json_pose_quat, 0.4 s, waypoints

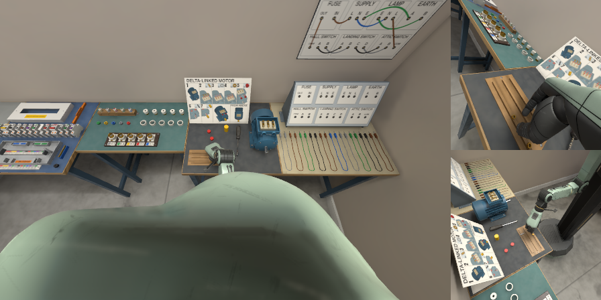R 454 218 59, 0 0 -100, 69 72 0, 7, tips 19 38 149, 21 75 150, 8 53 90, -13 48 80. Base. Camera 91 21 914, 46 15 -88, 31 -95 0
{"arm": {"position": [0.454, 0.218, 0.059], "rotation": [0.000, 0.374, 0.927, -0.002], "gripper": 0.007, "thumb": [0.019, 0.038, 0.149], "index": [0.021, 0.075, 0.150], "middle": [0.008, 0.053, 0.090], "ring": [-0.013, 0.048, 0.080]}, "base": [0.000, 0.000, 0.000]}

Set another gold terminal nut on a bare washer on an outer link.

{"arm": {"position": [0.447, 0.230, 0.037], "rotation": [0.000, 0.378, 0.926, 0.001], "middle": [0.008, 0.052, 0.090], "ring": [-0.013, 0.049, 0.080]}}
